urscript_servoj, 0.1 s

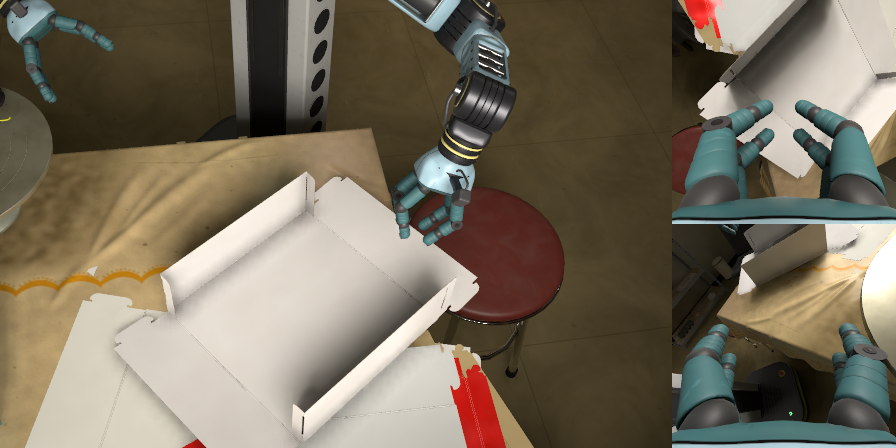R joints 18 34 -22 117 88 -78 68, 407 -42 900, -1 85 -52, 89 -23 -39, 112, tips 19 -66 131, 19 66 131, -19 66 131, -19 -66 131. L joints -37 54 64 100 -102 92 -74, 337 594 899, 41 -9 -91, 53 -79 32, 22, tips 19 19 131, 19 -19 131, -19 -19 131, -19 19 131. Torso joints 628. Camera 1029 861 1849, -52 -31 -80, -57 82 6
servoj([0.3140, 0.5879, -0.3768, 2.0344, 1.5366, -1.3586, 1.1917]) # right
rq_move(0) # right
set_thumb([0.019, -0.066, 0.131]) # right
set_index([0.019, 0.066, 0.131]) # right
set_middle([-0.019, 0.066, 0.131]) # right
set_ring([-0.019, -0.066, 0.131]) # right
servoj([-0.6493, 0.9347, 1.1093, 1.7516, -1.7795, 1.6018, -1.2988]) # left
rq_move(205) # left
set_thumb([0.019, 0.019, 0.131]) # left
set_index([0.019, -0.019, 0.131]) # left
set_middle([-0.019, -0.019, 0.131]) # left
set_ring([-0.019, 0.019, 0.131]) # left
set_torso([0.628])

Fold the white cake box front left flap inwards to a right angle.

servoj([-0.6273, 0.8533, 1.1327, 1.7035, -1.8468, 1.4198, -1.5220]) # left
